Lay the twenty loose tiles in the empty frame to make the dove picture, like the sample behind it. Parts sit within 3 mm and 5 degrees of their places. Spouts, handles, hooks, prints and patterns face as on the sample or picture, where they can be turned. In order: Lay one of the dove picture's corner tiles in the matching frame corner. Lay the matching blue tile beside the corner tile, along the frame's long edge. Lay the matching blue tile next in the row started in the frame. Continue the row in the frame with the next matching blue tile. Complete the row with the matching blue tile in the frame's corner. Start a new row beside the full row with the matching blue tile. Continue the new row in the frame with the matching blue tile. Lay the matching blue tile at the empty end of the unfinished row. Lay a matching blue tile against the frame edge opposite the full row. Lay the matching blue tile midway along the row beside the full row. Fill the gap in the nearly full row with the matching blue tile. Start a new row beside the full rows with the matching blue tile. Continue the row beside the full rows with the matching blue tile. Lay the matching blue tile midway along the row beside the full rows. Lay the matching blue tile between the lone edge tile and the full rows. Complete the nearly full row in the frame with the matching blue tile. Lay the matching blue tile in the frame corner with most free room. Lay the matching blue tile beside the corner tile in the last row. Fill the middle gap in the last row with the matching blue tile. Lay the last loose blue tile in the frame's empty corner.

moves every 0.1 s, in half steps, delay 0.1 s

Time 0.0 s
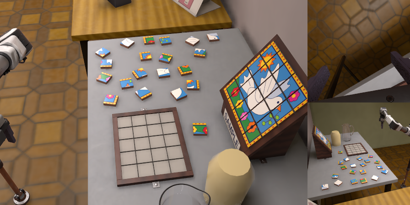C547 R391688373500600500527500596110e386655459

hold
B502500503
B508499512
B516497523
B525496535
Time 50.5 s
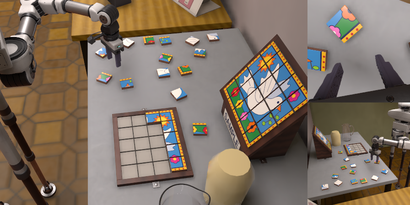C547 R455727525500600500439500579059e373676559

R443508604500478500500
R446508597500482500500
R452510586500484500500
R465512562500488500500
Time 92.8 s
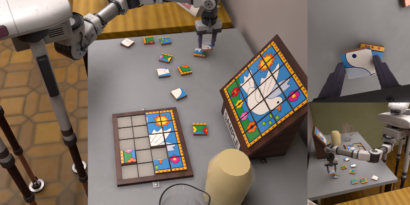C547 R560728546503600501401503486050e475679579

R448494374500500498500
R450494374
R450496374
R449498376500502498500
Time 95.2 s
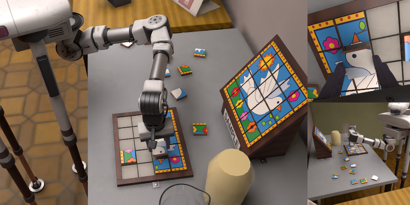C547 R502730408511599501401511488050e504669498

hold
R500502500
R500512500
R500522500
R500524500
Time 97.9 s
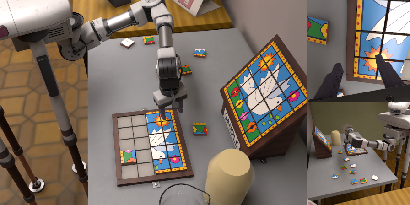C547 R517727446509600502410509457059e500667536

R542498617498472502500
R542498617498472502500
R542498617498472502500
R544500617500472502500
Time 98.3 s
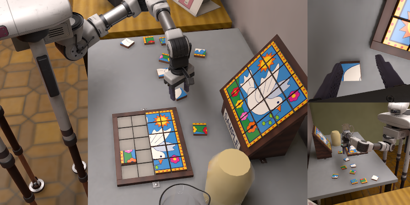C547 R526726472507600501421507439059e491667557

R544502617500472502500
R542502617498472502500
R542502617498472502500
R542504617498472502500
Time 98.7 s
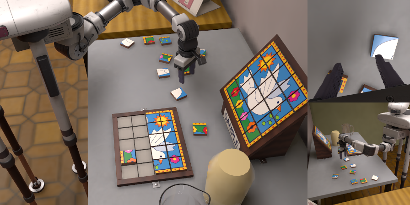C547 R535726497505600502436505424059e481669571

R542506617498472502500
R542506619498472502500
R544508617500470502500
R544508615500472502500
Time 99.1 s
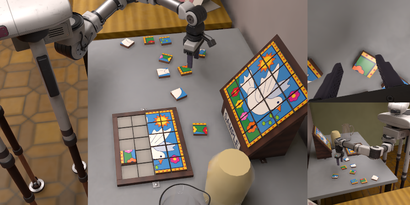C547 R546727525503600501455502411059e471672580

R539510607498474502500
R535512596498478502500
R527512569500484502500
R517512544500488502500
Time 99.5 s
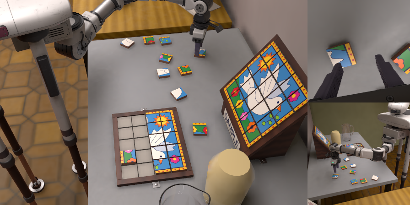C547 R553729545500600500471500404059e469674582

R507508519
hold
hold
hold
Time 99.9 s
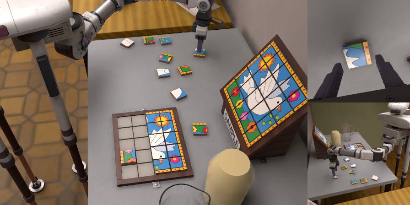C547 R555731551499600500476500403059e470675582

R500500500
R502510502
R506528501
R506540501
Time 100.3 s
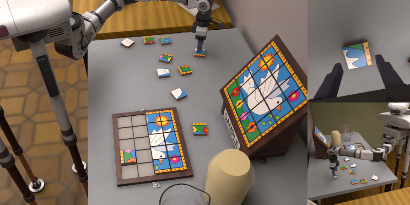C547 R555734551500600500476500403059e470676582

R504538501
R500524500
R500512500
hold
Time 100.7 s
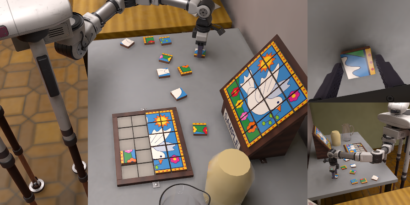C547 R556739551500600500476500403059e471679582

hold
R500500500500500498487
hold
R500500500500500500500
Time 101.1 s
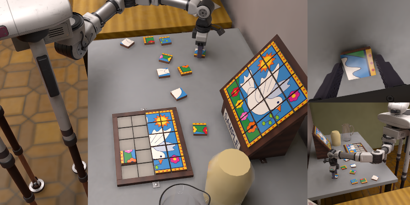C547 R556740551500600500476500403059e470679583

hold
hold
hold
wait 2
R500480500e500500500
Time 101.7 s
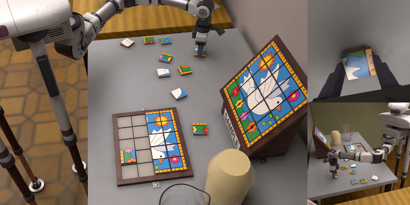C547 R556740551500600500476500403050e470679583

R497460496500502500500e500488498
R487460484500512500500
R474470465500526500500
R458478440500546500500
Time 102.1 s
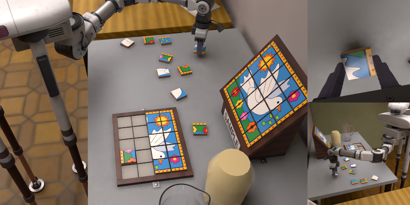C547 R553732547500600500467500406050e469676583

R443482418500562500500
R433484405500572500500
R430486397500578502500
R429490395500580502500
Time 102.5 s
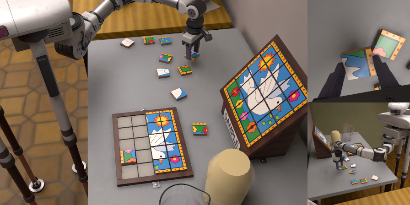C547 R542729531501600500430501428050e467675584

R427494394500580502500
R427496394500580500500
R427498396500580500500
R429500395498580502500
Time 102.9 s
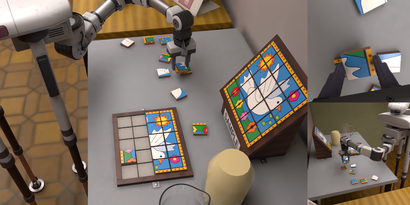C547 R525727506501600501401501487050e472674580

R429502395498580502500
R429502395500580500500
R427502396500580500500
R429502395500580502500
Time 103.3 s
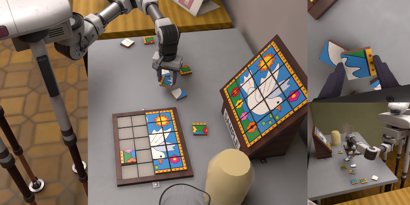C547 R509728484501600500411500545050e483675570

R429504395500578502500
R429506395500578500500e564512415
R430506397498578500500
R435506405498574500500
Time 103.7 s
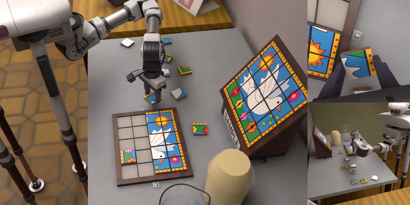C547 R496729464500600501445500583050e493676557

R443508416500564500500
R456510438500548500500
R474510460498530502500
R489506481498514502500
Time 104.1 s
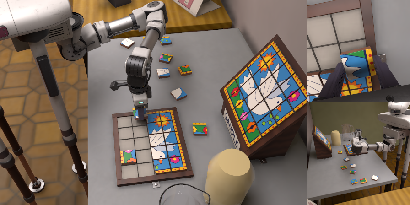C547 R484730448500600500484500599050e502677538

hold
hold
R500512500
R500522500
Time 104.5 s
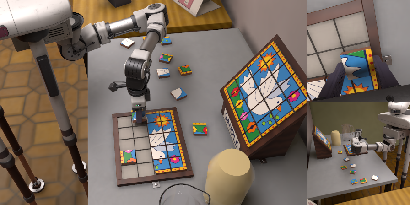C547 R484731447500600500488500599050e503678536

R500524500
R500518500
R500514500
R500508500502500500510
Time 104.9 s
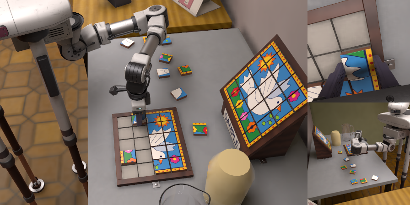C547 R484736447500600500488500599050e504681536

R500504500500500500509
hold
hold
hold
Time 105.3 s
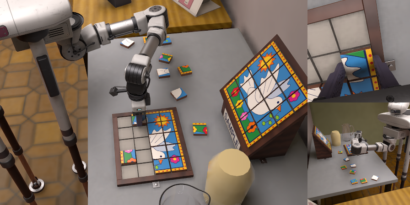C547 R484737447500600500488500599053e504681536

hold
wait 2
R500484500
R501470504
R507466519500488500500
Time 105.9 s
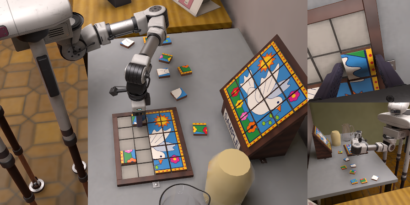C547 R484735447500600500488500599059e504680536

R514470540502474500500
R527474571502454500500
R535480596500436500500
R542486613500424500500
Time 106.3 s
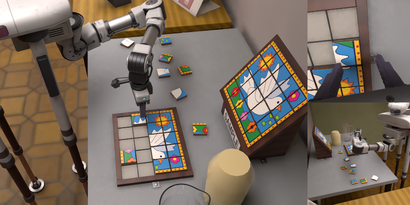C547 R487729455500600501469499595059e500676545

R544492619500420500500
R545496621500420500500e416504610
R545500621500420500500e412506596
R545504621502420500500e410502585
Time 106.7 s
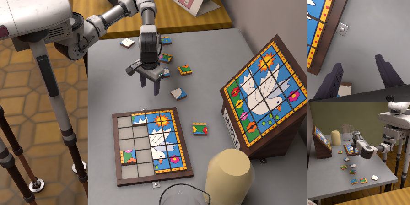C547 R496727480500600500422500563059e484676570

R544506619502420500500
R541508611502424500500
R537512599500434500500
R529514572500452500500
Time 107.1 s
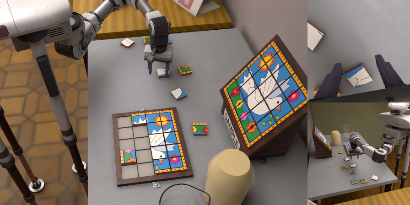C547 R507728508500600500400500503059e461676588

R517516544502470500500
R509510519502486498500
R503504506
R500500500500500500500
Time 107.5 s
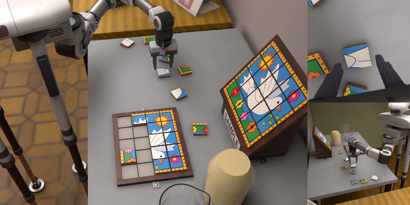C547 R510731516500600500401500483059e457677590

hold
R500504500
R502520500
R504536501
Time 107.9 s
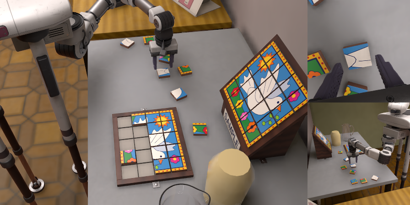C547 R510731516500600500401500483059e457677590

R502536502
R500528500
R500518500
hold
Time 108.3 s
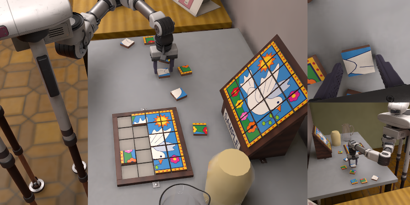C547 R511738516500600500401500483059e458680591

hold
R500500500500500500487
hold
hold
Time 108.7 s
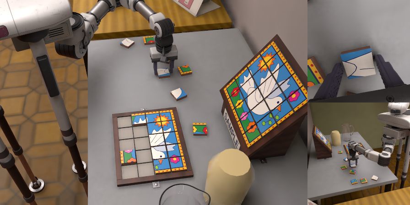C547 R511739516500600500401500483059e458681591

hold
hold
hold
R500478500
R499460496500502500500
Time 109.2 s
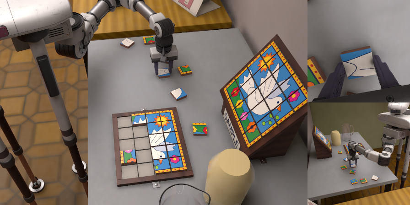C547 R511739516500600500401500483050e458681591

R493456481500510500500
R488464459502522500500
R479472428504540501500
R473476403504554501500
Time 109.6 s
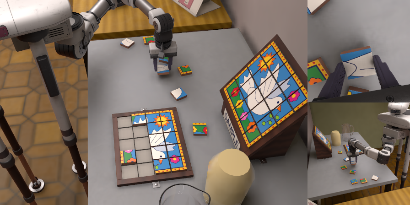C547 R509730511500600501400500495050e464675586

R466482386504562501500
R463488380503566504500
R463494378503568506500e595498409
R465496378503568504500e591500395
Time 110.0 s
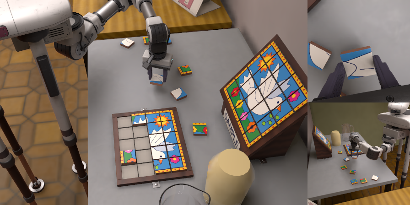C547 R502727489500600504406498535050e478673575

R465498378503568504500e583498384
R463500378503568506500e574500377
R463504378503568506500e565504369
R465506378503566506500
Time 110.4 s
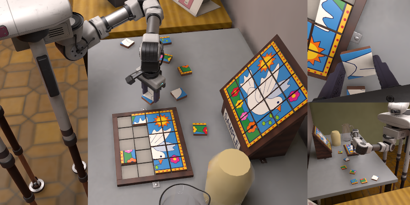C547 R494726460499600508440493580050e500673543

R468508385503562506500
R470510399501554506500
R479510426501540504500
R487512455500526502500
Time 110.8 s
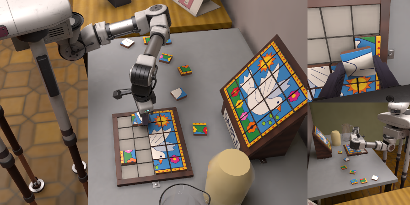C547 R487728439498599511476489596050e505674522

R495508479
hold
R500500500500500500500
hold
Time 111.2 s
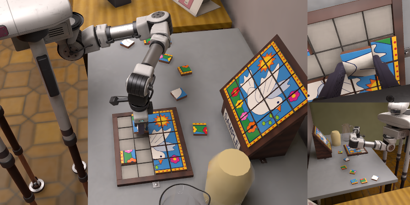C547 R486730433499599511487489599050e506675515

R500502502
R500512502
R500522500
R500524500
R498520500
